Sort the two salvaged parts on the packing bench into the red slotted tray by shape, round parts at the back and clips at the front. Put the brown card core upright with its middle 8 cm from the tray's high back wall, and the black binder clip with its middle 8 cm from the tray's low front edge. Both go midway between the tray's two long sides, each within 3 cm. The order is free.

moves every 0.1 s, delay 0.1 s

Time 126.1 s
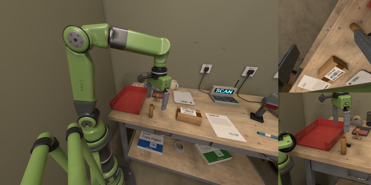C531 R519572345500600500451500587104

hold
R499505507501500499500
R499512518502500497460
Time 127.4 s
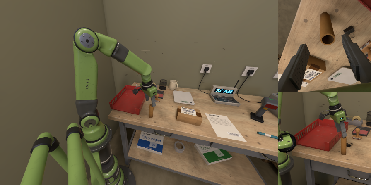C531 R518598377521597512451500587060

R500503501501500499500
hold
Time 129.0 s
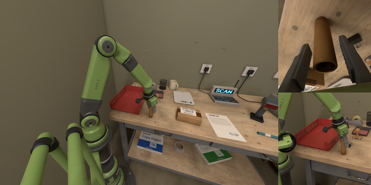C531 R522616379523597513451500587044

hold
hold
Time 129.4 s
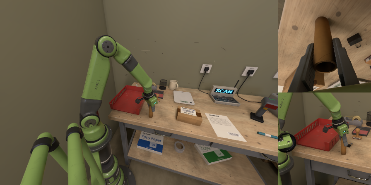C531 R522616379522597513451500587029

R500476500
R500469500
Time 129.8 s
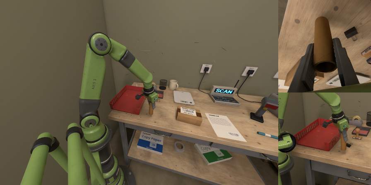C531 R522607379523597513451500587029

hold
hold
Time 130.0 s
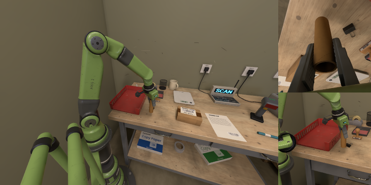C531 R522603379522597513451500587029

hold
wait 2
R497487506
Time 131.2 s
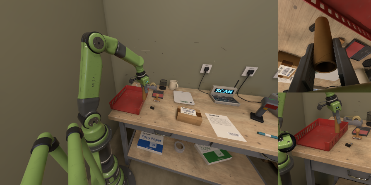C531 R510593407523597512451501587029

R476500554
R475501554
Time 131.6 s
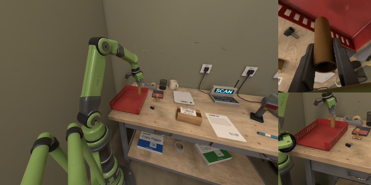C531 R499593431523597512451501587029

R477513552
R479523547
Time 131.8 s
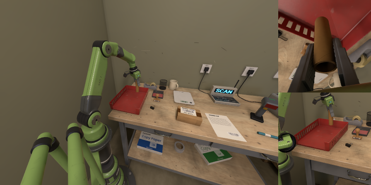C531 R495595441523597512451500587029

R482532540
R488539527
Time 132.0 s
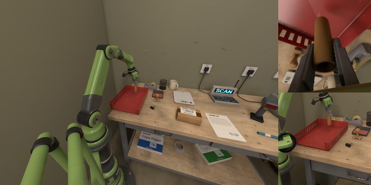C531 R491601449523597512451500587029

R493540516
R498533506
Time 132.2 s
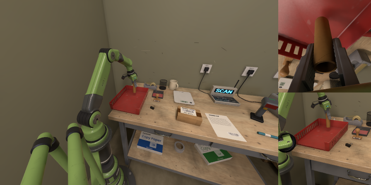C531 R490607452523597512451500587029

R499523502
R500512500
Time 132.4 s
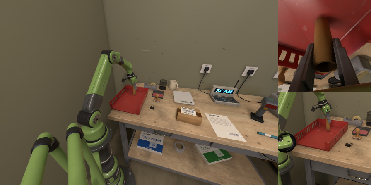C531 R489613454523597513451500587029

hold
hold
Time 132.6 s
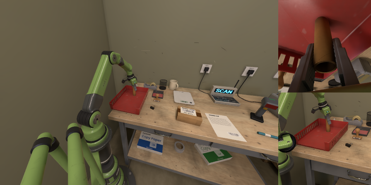C531 R489615454523597513451500587029

hold
R500499499500500500521
hold
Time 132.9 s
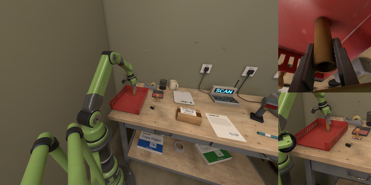C531 R489615454522597513451500587029

R500500500
hold
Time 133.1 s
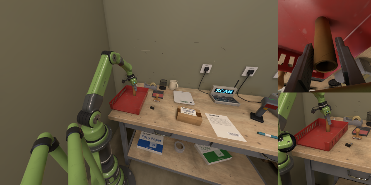C531 R489615453522597513451500587044

hold
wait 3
R497485498
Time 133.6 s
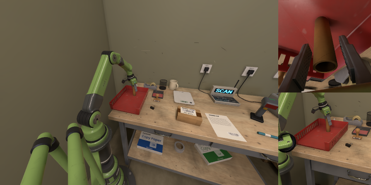C531 R489615453522597513451500587050

R494469496
R492454493500498500500
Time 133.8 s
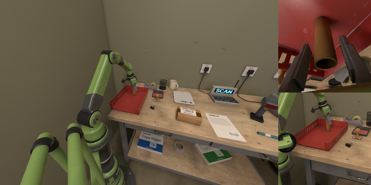C531 R488609453523597513451500587050

R495453488499497501500
R508465476497495503500
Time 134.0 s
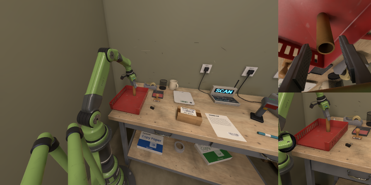C531 R487602451522597513449500586050

R523484464496493504500
R533502457496492504500
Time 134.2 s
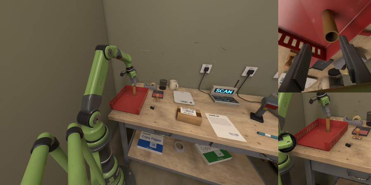C531 R491596444519598512445501584050

R535509457496492504500
R536512457496492504500
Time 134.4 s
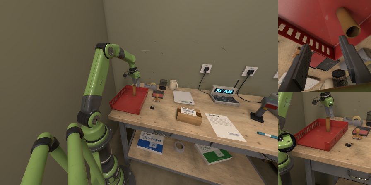C531 R496597438516598511442501581050

R537512458496492504500
R537513457496491504500
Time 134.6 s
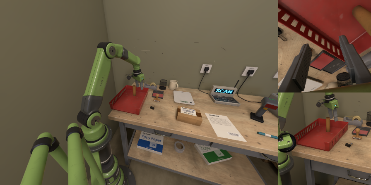C531 R502599430513599509437501578050

R536514458496491504500
R535517459496492504500
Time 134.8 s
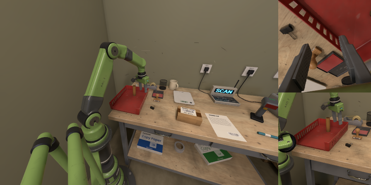C531 R510602421509599508433501574050

R534521460495492504500
R531530463495492504500
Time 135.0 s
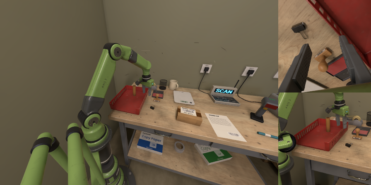C531 R518606411505600505428501569050

R526536468496491504500
R518540478497493503500
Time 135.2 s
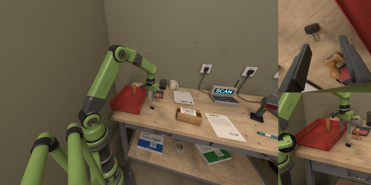C531 R522611406503600503425500566050

R510537487497495502500
R504524495
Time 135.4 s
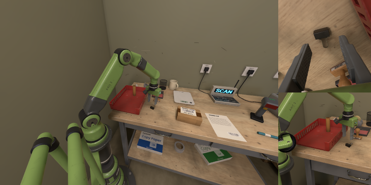C531 R525619402501600501422500562050

R501510499
hold
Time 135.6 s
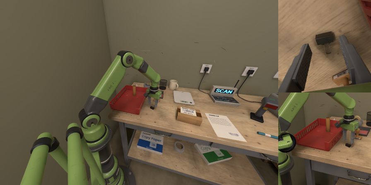C531 R526623401500600500421500561050

hold
hold
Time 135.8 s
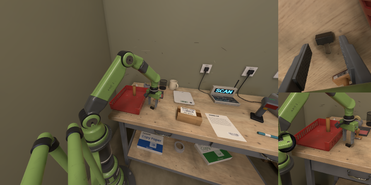C531 R526623401500600500421500561050

hold
R500508500500501500500
R500517499
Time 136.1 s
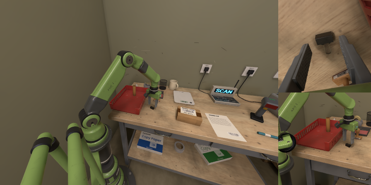C531 R526623401500600500421500561050

R499520499500501501500
R499515499
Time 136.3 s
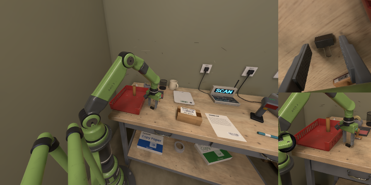C531 R526627401500600500422500562050

R500508500
hold
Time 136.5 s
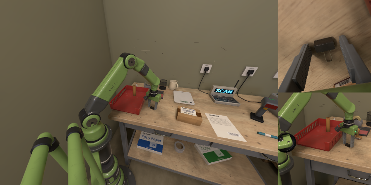C531 R526630401500600500422500562050

hold
R500500500501500500460
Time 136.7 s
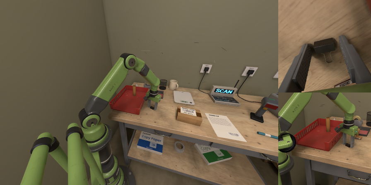C531 R526630401500600500422500562050

R500500500500500500460
R500500500500500500460
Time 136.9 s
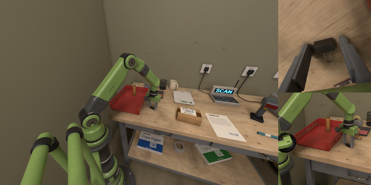C531 R526630401500600500422499562050

R500500500500500500460
R500500500500500500462
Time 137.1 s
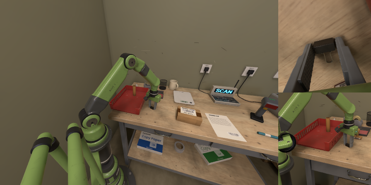C531 R526630401500600500422500562031

hold
hold
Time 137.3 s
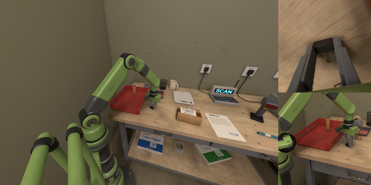C531 R526630401500600500422500562031

hold
R500498500
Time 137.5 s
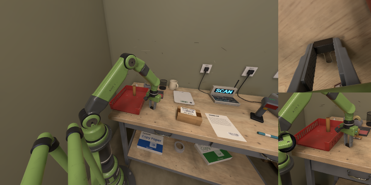C531 R526630401500600500422500562030

R500488500
R500476500
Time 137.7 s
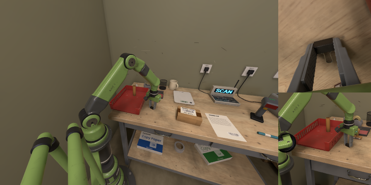C531 R526630401500600500422500562030

R500468500
R500470500
